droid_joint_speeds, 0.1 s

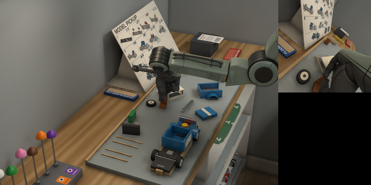R joints -25 22 76 -37 -102 93, 612 107 53, 0 0 -100, 26 -96 0, 0, tips 23 44 128, 25 66 130, 8 52 81, -13 49 72. Torso joints 743. Camera -189 1365 937, 51 -70 -50, -81 -59 -2

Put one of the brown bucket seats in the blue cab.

[0.00, 0.00, 0.11, -0.01, -0.09, -0.07, 1.00, 0.000, 0.000, 0.000, 0.000, 0.000, 0.000, 0.001, 0.000, -0.018, 0.000, 0.006, -0.014, 0.000]
